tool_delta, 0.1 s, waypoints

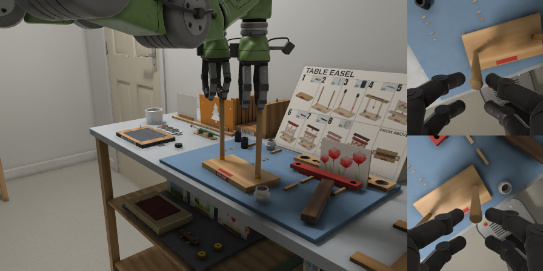R 110 155 780, -1 100 0, 1 0 -100, 23, tips 18 -20 147, 18 19 147, -18 19 146, -18 -19 146. L 30 156 913, 0 100 0, 24 0 -97, 22, tips 18 19 146, 18 -19 147, -18 -19 146, -18 19 147. Base. Camera 381, -1 29 96, 100 2 0

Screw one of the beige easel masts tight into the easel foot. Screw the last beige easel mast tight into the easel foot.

R500500500500500500489t500507500i500494500m500496500r500504500 L500500500500500500489t500494500i500506500m500504500r500493500 B500500500
